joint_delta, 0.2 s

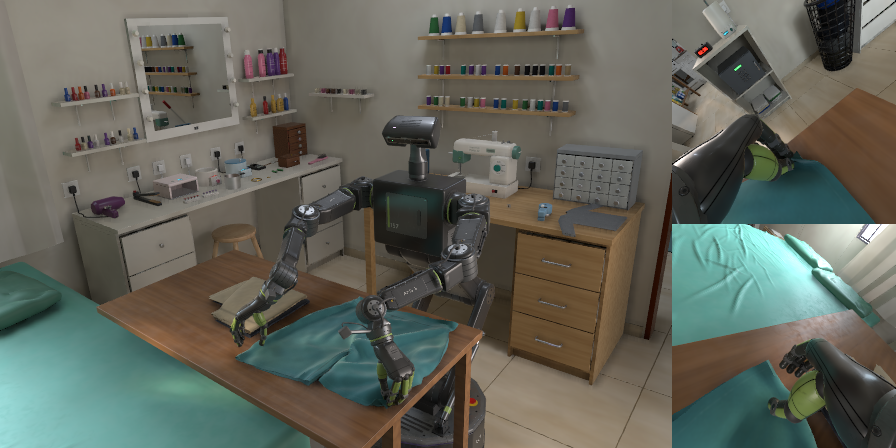R joints 88 5 -108 39 -116 72 -78, 708 -148 818, 13 9 -99, 57 -82 0, 47, tips 15 15 124, 21 78 125, 4 78 126, -13 78 122, -28 80 110. L joints 82 22 -94 47 53 -84 112, 671 306 797, 13 -4 -99, -19 -98 1, 0, tips 14 -38 125, 20 -51 126, 5 -52 126, -13 -47 122, -28 -49 110. Torso joints 325. Base. Camera 1557 911 1644, -72 -61 -34, -63 78 -5

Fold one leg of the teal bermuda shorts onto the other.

R495498495497495499502500t500500500i500500500r500500500l500500500 L497498499496500502500500t504467485i500518492m500508496r500499500l500500500 B500500500
